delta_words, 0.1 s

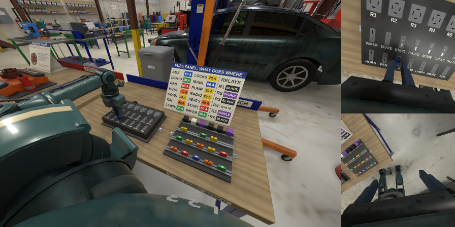R 395 47 44, 0 100 0, 73 0 -68, 110. L -275 403 474, -1 100 0, 90 1 -43, 18. Base. Head 43 40. Camera 488, 0 64 77, 100 0 0

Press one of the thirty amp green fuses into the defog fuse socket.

R right 0 L right 7 up 14 near 3 cw 6 B500500500 E499500
